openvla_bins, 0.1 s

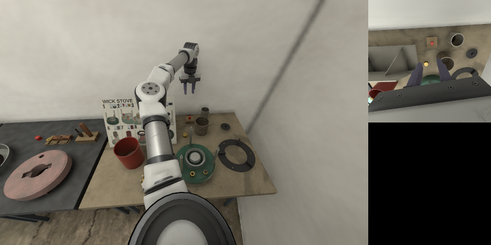R 30 -188 747, -1 70 71, 97 -17 18, 36. Base. Camera 667, 0 -70 -71

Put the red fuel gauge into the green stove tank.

129 139 142 128 128 128 84 128 128 128
